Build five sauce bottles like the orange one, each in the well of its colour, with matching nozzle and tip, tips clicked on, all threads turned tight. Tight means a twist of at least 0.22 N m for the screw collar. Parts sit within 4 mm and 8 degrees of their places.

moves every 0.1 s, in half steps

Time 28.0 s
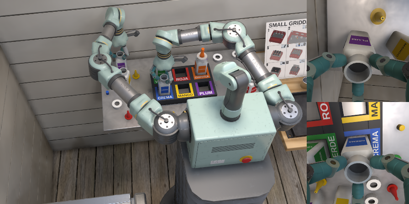C555 R505838525501600500450500413041t500472646i525514646m475515646e574767517 L452841564500600500568500427036t500526646i523487647m477487647e442783493

R539436497 L505456497500504500500t500498500i495503500m502501500
R570438494 L508422496t500495498i492504497m507504497
R599446495 L513392498t500489495i485508492m515509492
R623462494 L524372497t500484493i480511488m521512488
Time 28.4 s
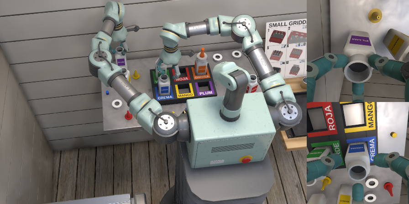C555 R514828525501600500449500414051t500467646i529516646m471517646e584760518 L453831564500600500567500426033t500524646i521488647m478488647e444776493

R633474495 L537366497m520511489
R639486494 L556372495i481510490
R639492494 L572384496m520510490
R639496494 L593406495
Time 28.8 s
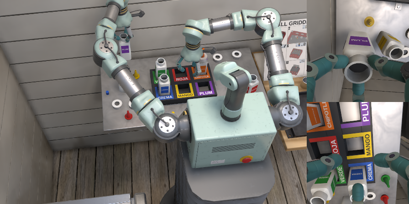C555 R537825524500600500449500414051t500467646i529516646m471517646e607756521 L461809564500600500567500426031t500524646i520489646m479489646e450763495

R637498493 L609428495
R637498493500498500500 L626454494e556480530
R639498494 L636474495e557494535
R639498494 L641488489
